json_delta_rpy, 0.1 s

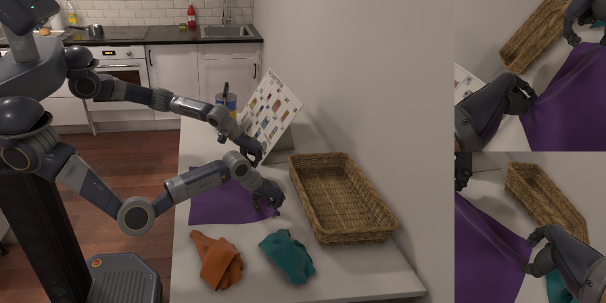R 693 -119 875, 1 0 -100, 98 22 1, 45, tips 14 17 124, 24 77 125, 7 77 125, -10 40 66, -21 39 60. L 672 89 892, 7 -2 -100, -97 23 -8, 0, tips 16 -50 120, 24 -55 125, 2 -50 122, -10 -43 56, -22 -42 51. Base. Camera 499 -874 1604, 7 83 -55, 100 -8 0

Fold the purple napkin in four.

{"right": {"position": {"x": 0.7, "y": 0.2, "z": -3.8}, "grip": 0.52, "thumb": {"thumb_x": 1.0, "thumb_y": 4.0, "thumb_z": 0.0}, "index": {"index_x": 0.0, "index_y": -3.8, "index_z": 0.0}, "middle": {"middle_x": 0.0, "middle_y": -3.9, "middle_z": 0.0}}}
